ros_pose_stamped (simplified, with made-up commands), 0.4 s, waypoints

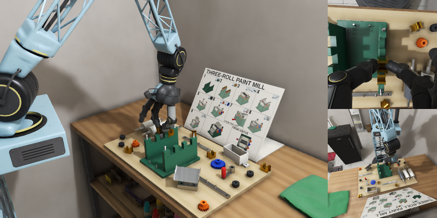R 550 62 146, -21 1 -98, -18 98 5, 11, tips 0 -18 176, 30 95 177, 0 16 178, -30 96 176. Base. Camera 84 -971 720, 39 83 -41, 89 -45 -6
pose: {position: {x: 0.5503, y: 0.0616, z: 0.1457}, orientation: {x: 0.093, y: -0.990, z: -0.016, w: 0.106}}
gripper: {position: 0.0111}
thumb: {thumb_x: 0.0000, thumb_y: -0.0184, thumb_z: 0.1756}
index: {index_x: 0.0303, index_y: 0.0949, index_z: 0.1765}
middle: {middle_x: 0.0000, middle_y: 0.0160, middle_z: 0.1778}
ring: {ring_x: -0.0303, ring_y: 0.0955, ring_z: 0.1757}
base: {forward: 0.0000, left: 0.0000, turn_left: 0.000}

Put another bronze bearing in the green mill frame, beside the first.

pose: {position: {x: 0.5502, y: 0.0626, z: 0.1418}, orientation: {x: 0.093, y: -0.990, z: -0.016, w: 0.106}}
gripper: {position: 0.0005}
thumb: {thumb_x: 0.0000, thumb_y: -0.0087, thumb_z: 0.1718}
index: {index_x: 0.0303, index_y: 0.0952, index_z: 0.1764}
middle: {middle_x: 0.0000, middle_y: 0.0014, middle_z: 0.1719}
ring: {ring_x: -0.0303, ring_y: 0.0952, ring_z: 0.1759}
